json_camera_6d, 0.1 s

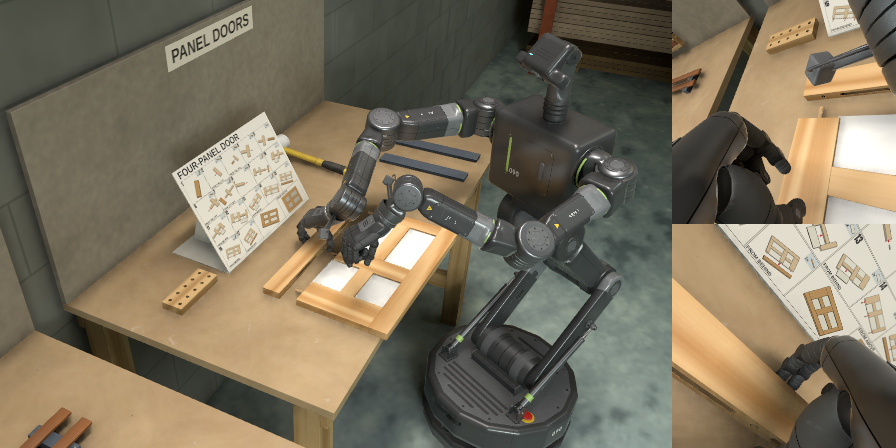R -54 51 1835, 6 66 75, -87 -33 36, 63, tips 18 4 124, 24 82 126, 6 82 126, -10 40 66, -22 39 59. L 54 91 1584, -1 82 57, 99 -9 14, 14, tips 15 -26 124, 15 -68 125, 6 -43 74, -10 -40 66, -22 -39 60. Base. Camera 1100, 1 -82 -57
{"right": {"position": [-0.054, 0.051, 1.835], "rotation": [-0.484, 0.675, -0.557, -0.873, -0.326, 0.362], "gripper": 0.063, "thumb": [0.018, 0.004, 0.124], "index": [0.024, 0.082, 0.126], "middle": [0.006, 0.082, 0.126], "ring": [-0.010, 0.040, 0.066], "little": [-0.022, 0.039, 0.059]}, "left": {"position": [0.054, 0.091, 1.584], "rotation": [-0.169, -0.563, 0.809, 0.986, -0.088, 0.144], "gripper": 0.014, "thumb": [0.015, -0.026, 0.124], "index": [0.015, -0.068, 0.125], "middle": [0.006, -0.043, 0.074], "ring": [-0.010, -0.040, 0.066], "little": [-0.022, -0.039, 0.060]}, "base": [0.000, 0.000, 0.000]}

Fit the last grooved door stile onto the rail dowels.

{"right": {"position": [-0.052, 0.055, 1.841], "rotation": [-0.480, 0.683, -0.550, -0.875, -0.333, 0.351], "gripper": 0.040, "thumb": [0.015, 0.018, 0.125], "index": [0.024, 0.071, 0.126], "middle": [0.006, 0.072, 0.126], "ring": [-0.010, 0.040, 0.066], "little": [-0.021, 0.040, 0.059]}, "left": {"position": [0.054, 0.091, 1.584], "rotation": [-0.169, -0.562, 0.810, 0.986, -0.088, 0.144], "gripper": 0.014, "thumb": [0.014, -0.026, 0.124], "index": [0.015, -0.068, 0.125], "middle": [0.006, -0.043, 0.074], "ring": [-0.010, -0.040, 0.066], "little": [-0.021, -0.039, 0.060]}, "base": [0.000, 0.000, 0.000]}
